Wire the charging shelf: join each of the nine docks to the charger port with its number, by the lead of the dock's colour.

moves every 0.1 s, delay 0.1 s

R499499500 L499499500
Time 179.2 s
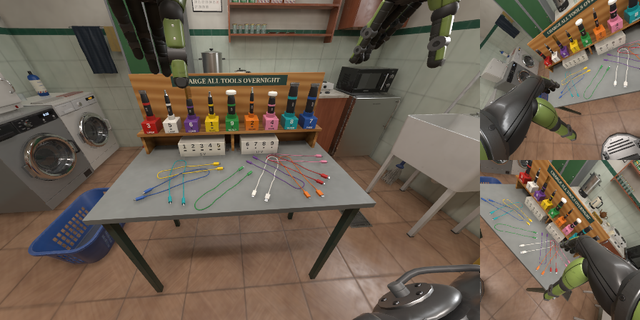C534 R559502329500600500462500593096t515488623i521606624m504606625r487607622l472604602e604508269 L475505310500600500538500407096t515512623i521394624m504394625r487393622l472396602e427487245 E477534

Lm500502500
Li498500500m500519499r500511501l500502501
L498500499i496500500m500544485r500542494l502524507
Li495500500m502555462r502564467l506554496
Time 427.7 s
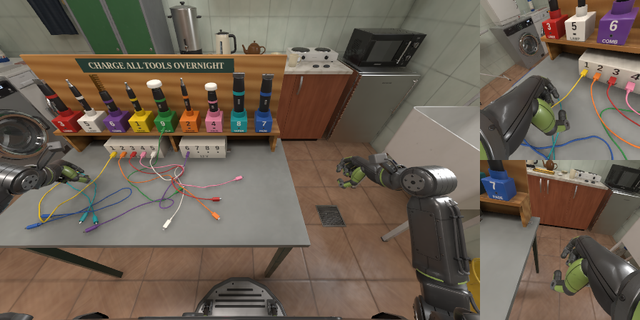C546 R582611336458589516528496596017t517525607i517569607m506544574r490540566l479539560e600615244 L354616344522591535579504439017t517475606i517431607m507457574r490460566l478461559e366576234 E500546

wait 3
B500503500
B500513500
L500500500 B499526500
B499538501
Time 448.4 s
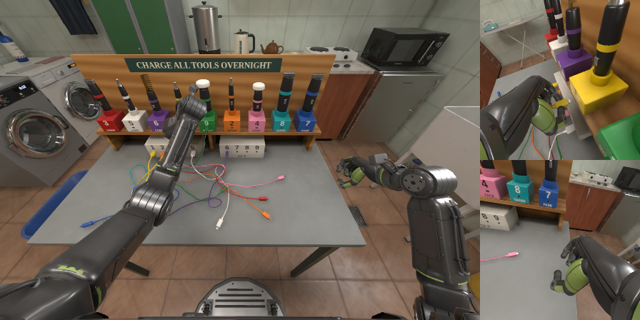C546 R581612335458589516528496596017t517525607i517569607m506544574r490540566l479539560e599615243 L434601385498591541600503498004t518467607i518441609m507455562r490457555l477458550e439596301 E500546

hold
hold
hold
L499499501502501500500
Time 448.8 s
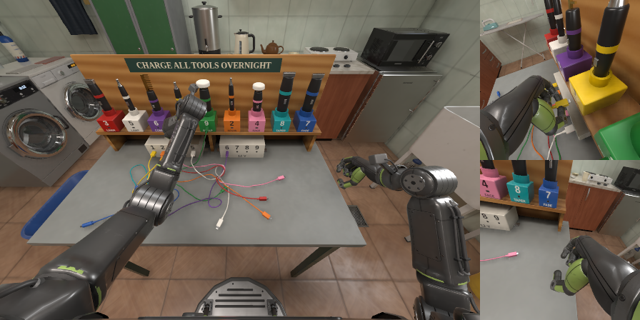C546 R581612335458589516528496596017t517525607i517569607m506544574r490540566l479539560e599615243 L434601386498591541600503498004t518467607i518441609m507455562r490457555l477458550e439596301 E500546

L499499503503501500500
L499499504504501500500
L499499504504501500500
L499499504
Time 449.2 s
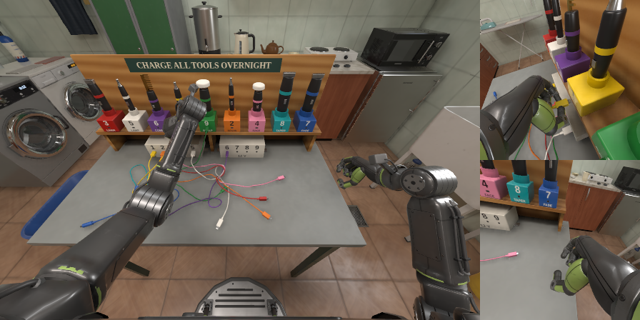C546 R581612335458589516528496596017t517525607i517569607m506544574r490540566l479539560e599615243 L434601387499589546600503497004t518467607i518441609m507455562r490457555l477458550e438597301 E500546

L499499503
L500498502
L501497501
L500498500
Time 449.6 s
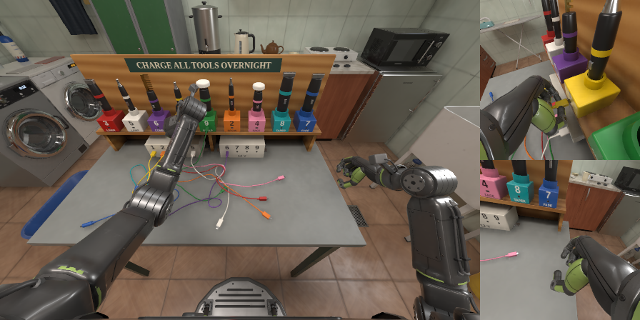C546 R581612335458589516528496596017t517525607i517569607m506544574r490540566l479539560e599615243 L434601389499589546600503497004t518467607i518441609m507455562r490457555l477458550e439596301 E500546

L499500500t502482489i505520486m500500501r500500501
L498502500t502479487i505522483
L498502500t503476484i506524480
Lt502479487i505522483l501500500
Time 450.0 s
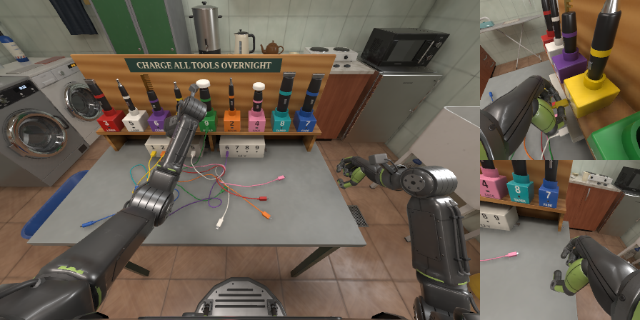C546 R581612335458589516528496596017t517525607i517569607m506544574r490540566l479539560e599615243 L434602389499588547600503497004t518467607i518441609m507455563r490457556l477458551e439596301 E500546

L499498500t503477484i506525480
L500498501500499500500t504474482i507527478
L501498501500498500500t504471479i507528474
L501498502t505470478i508529473
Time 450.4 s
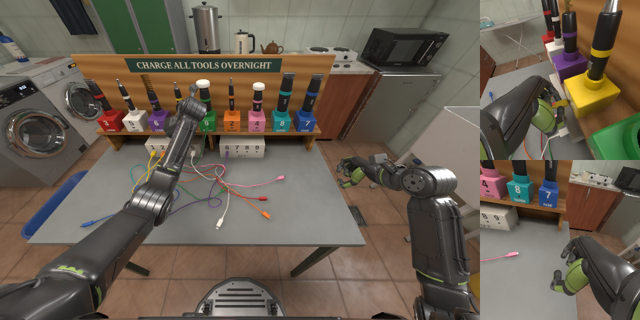C546 R581612335458589516528496596017t517525607i517569607m506544574r490540566l479539560e599615243 L434601390498588547600503498003t517466607i518441609m507455563r490457556l478458551e439596302 E500546

L500499503500499500500
L500499503t505471478
hold
hold
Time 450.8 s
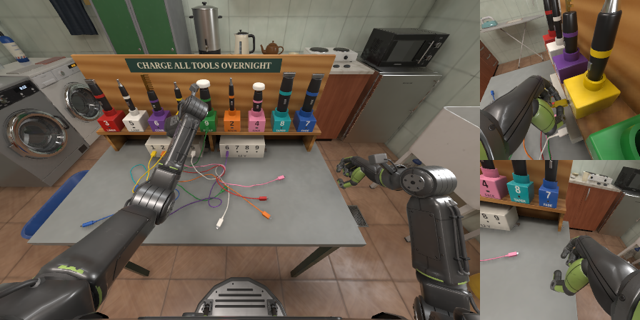C546 R581612336458589516528496596017t517525607i517569607m506544574r490540566l479539560e599616244 L434602390497589546600503500003t516465606i518440609m507455563r490457556l478458551e440595302 E500546

hold
hold
hold
L502497503500498500500
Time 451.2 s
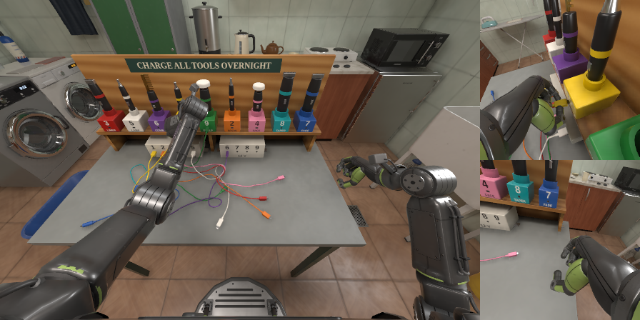C546 R581612336458589516528496596017t517525607i517569607m506544574r490540566l479539560e599616244 L434602390497589546600503500002t516464606i518439609m507455563r490457556l478458551e440595302 E500546

L503496504500496500500
L503497504t507473480i509532472
hold
L501499502t507473479
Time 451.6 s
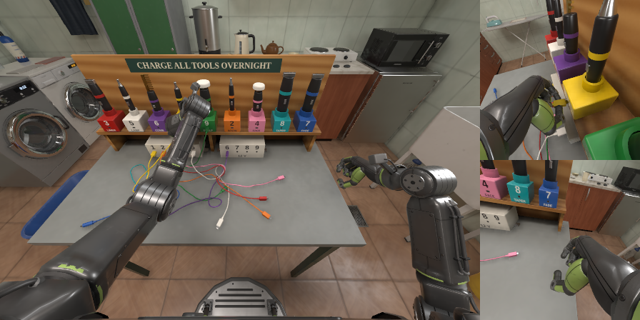C546 R581612336458589516528496596017t517525607i517569607m506544574r490540566l479539560e599616244 L435601391496589546600503504002t515463605i518438610m507455563r490457556l478458551e441593303 E500546

hold
hold
hold
hold
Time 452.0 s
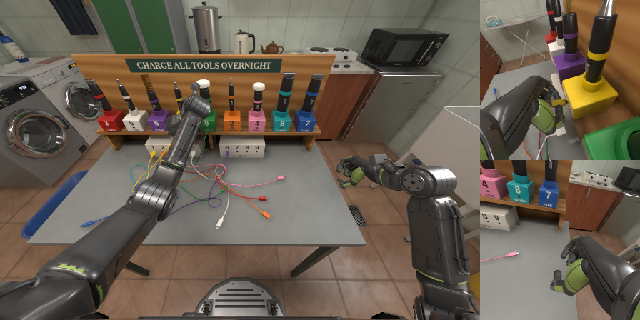C546 R581612336458589516528496596017t517525607i517569607m506544574r490540566l479539560e599616244 L435601391496589546600503503001t515462605i517437610m507455563r490457556l478458551e441593303 E500546

L500499494
L500499487
L499499485t506475481i508533474
L499498488t506479485i507530478m500499498r499499498l500499499
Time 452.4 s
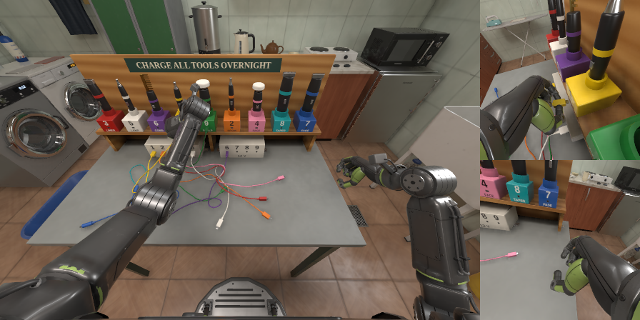C546 R581612335458589516528496596017t517525607i517569607m506544574r490540566l479539560e599615243 L435601387496588547600503503001t515463605i518438610m507455563r490457556l478458551e440596301 E500546

L499499493t505482488i506527482m500499497
Lt504486491i505523486
Lt503488493i504520488m500500499
Li504519488m500501501
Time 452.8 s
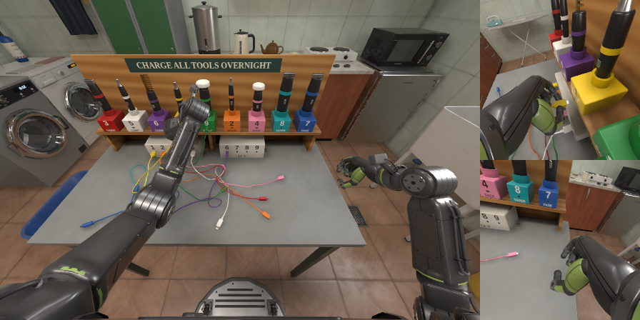C546 R581612335458589516528496596017t517525607i517569607m506544574r490540566l479539560e599615243 L435601385496589546600503503003t516465606i518440610m507454560r489456554l478457550e440597300 E500546

hold
Lm500500502r500500501l501501501
hold
hold
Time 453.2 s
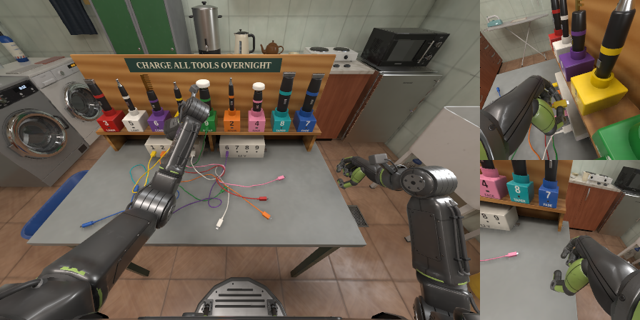C546 R581612335458589516528496596017t517525607i517569607m506544574r490540566l479539560e599615243 L435601385496589546600503503003t516466606i518441610m507454562r489456555l478458550e440597300 E500546

L499499502503499500500
L499498506506499500500
L499498507507499500500
L498499506506499500500
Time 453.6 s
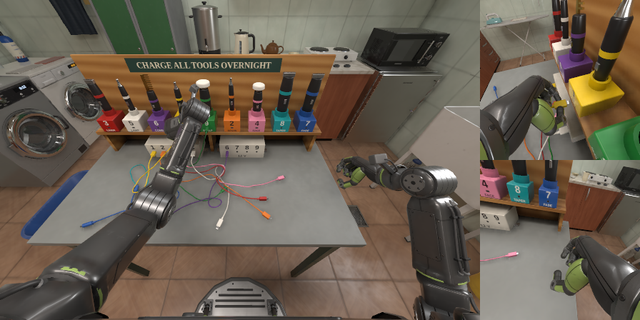C546 R581612335458589516528496596017t517525607i517569607m506544574r490540566l479539560e599615243 L435600388495585552600503505004t516466606i518441610m507454562r490456556l478458550e440598300 E500546

L498499505504499500500
L499499504
L500497502
L501496500
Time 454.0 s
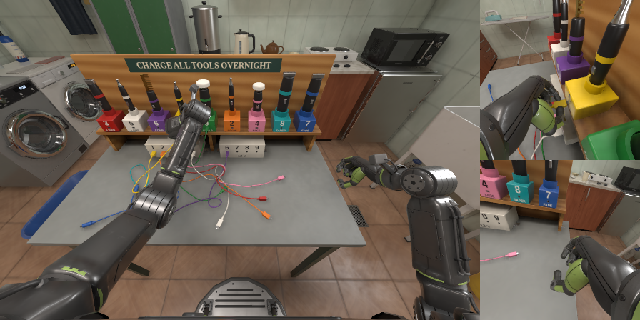C546 R581612335458589516528496596017t517525607i517569607m506544574r490540566l479539560e599615243 L435600390494583555600503506004t516466606i518441610m507454562r490456556l478458550e441597300 E500546

L500498500t504482490i505521486
L498501500t504479487i505523483
L497503500t504476484i506526480
L497504500t505474482i507528477
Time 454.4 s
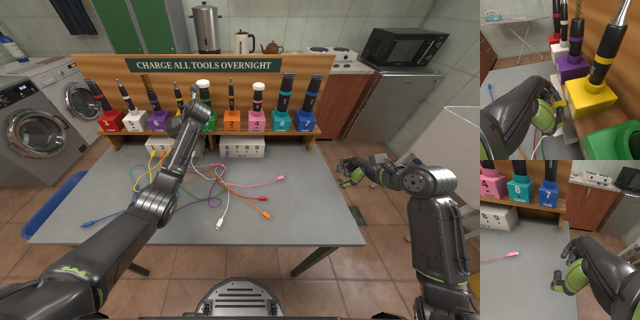C546 R581612335458589516528496596017t517525607i517569607m506544574r490540566l479539560e599615243 L434601390494583555600503506003t516466606i518441610m507454562r490456556l478458550e441597301 E500546

L497504500t506471479i507530474
L497503500t506470477i508531472
L498500500t506472480i507530474
L499498500
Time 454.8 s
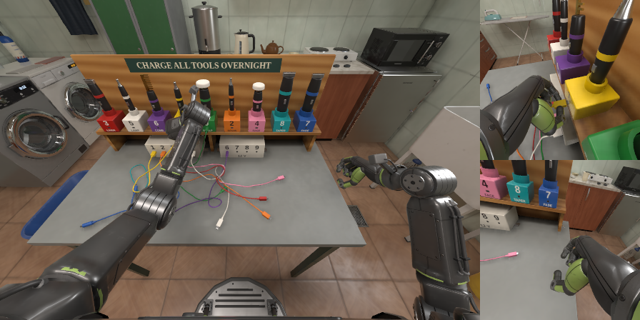C546 R581612335458589516528496596017t517525607i517569607m506544574r490540566l479539560e599615243 L434602390495583555600503505003t516465606i518440610m507454562r490456556l478458550e440598300 E500546

L500498501500499500500t506472478i508531471
L500497502500498500500
L500497503
L500498503500499500500
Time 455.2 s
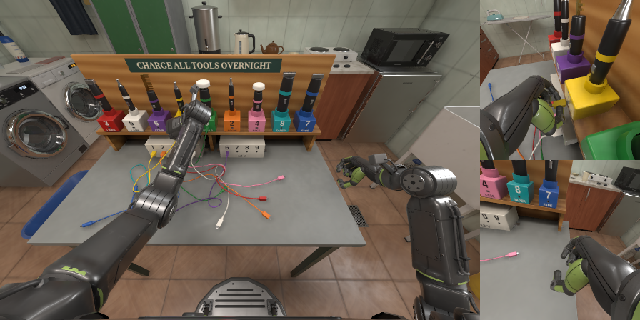C546 R581612336458589516528496596017t517525607i517569607m506544574r490540566l479539560e599615244 L434602391493583555600503507002t515464605i518439610m507454562r490456556l478458550e441597301 E500546

hold
Lt507474481
hold
hold
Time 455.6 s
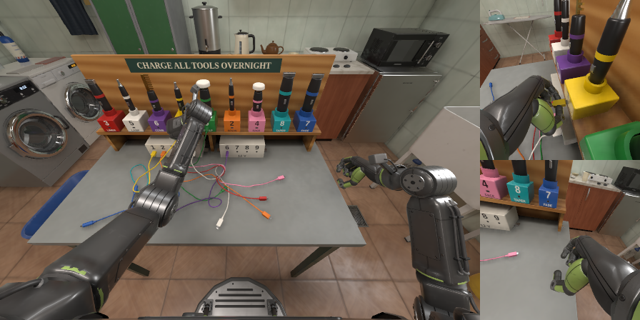C546 R581612336458589516528496596017t517525607i517569607m506544574r490540566l479539560e599616244 L435602391493584554600503508002t515463605i518438609m507454562r490456556l478458550e442596301 E500546

L500496504501497500500
L501496505501495500500
Lt507473480i508533472
L500498503500499500500
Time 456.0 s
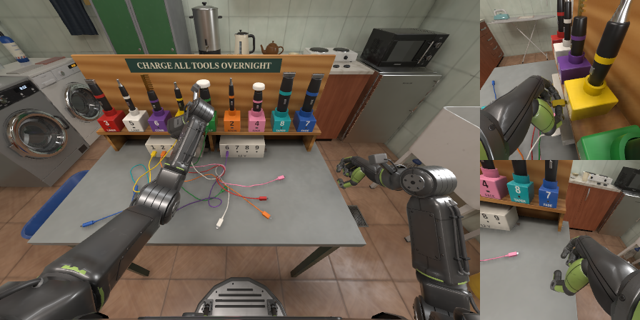C546 R581612336458589516528496596017t517525607i517569607m506544574r490540566l479539560e599616244 L435601392490583555599503513002t515463604i518438610m507454562r490456556l478458550e443595303 E500546

hold
L499498502
hold
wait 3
L500497502500499500500
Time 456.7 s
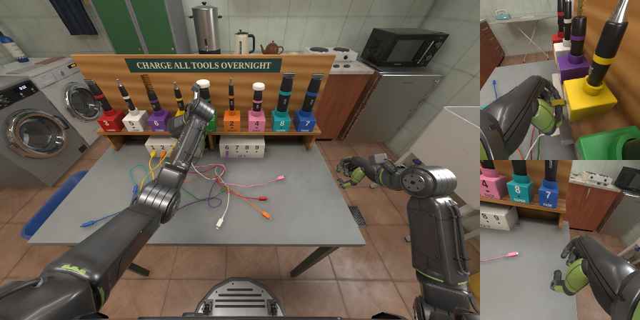C546 R581612336458589516528496596017t517525607i517569607m506544574r490540566l479539560e599616244 L435601392490583554599503513002t515462604i518438610m507454562r490456556l478458550e443594303 E500546

L501497503500498500500
L501496503501498500500
L501496504501498500500
L500498504
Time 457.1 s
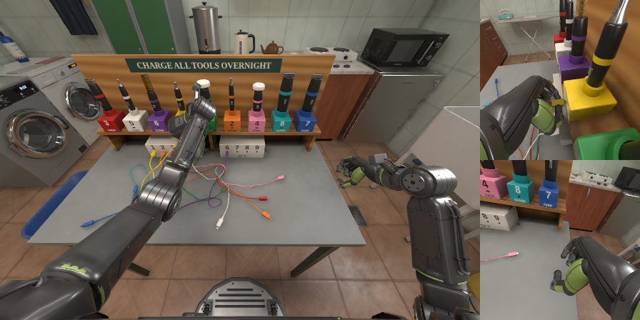C546 R581612336458589516528496596017t517525607i517569607m506544574r490540566l479539560e599616244 L435601392488583554599503517001t514462604i518437610m507454562r490456556l478458550e445592304 E500546

L499499504
L499501504
L499501504
L499500505500499499500
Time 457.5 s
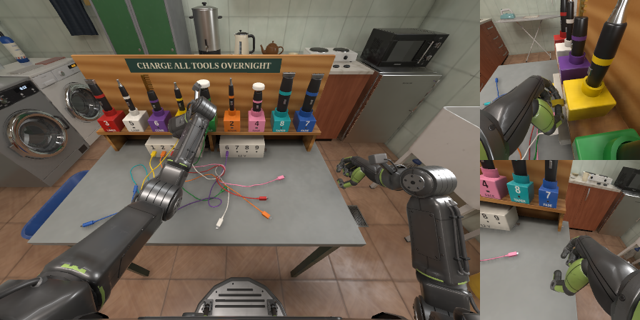C546 R581612336458589516528496596017t517525607i517569607m506544574r490540566l479539560e599616244 L435601393488583554598503517001t514462604i518437610m507454562r490456556l478458550e445592304 E500546

L500499505500498499500
hold
L500498506500502500500
hold
